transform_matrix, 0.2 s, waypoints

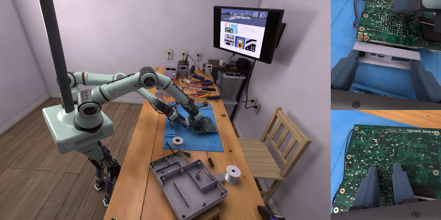R 585 -452 59, 60 -14 -79, -26 -97 -3, 24. L 505 -365 38, 60 -49 -62, -58 -81 8, 81. Camera -225 -965 755, 56 61 -55, 76 -65 4
right matrix: 0.758 -0.258 0.599 0.585 -0.220 -0.966 -0.138 -0.452 0.614 -0.027 -0.789 0.059; gripper: 0.024
left matrix: 0.544 -0.582 0.604 0.505 -0.317 -0.809 -0.494 -0.365 0.777 0.078 -0.625 0.038; gripper: 0.081

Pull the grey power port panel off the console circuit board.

right matrix: 0.768 -0.259 0.586 0.584 -0.223 -0.966 -0.134 -0.450 0.601 -0.028 -0.799 0.049
left matrix: 0.548 -0.581 0.602 0.504 -0.318 -0.810 -0.493 -0.365 0.774 0.079 -0.628 0.037; gripper: 0.091
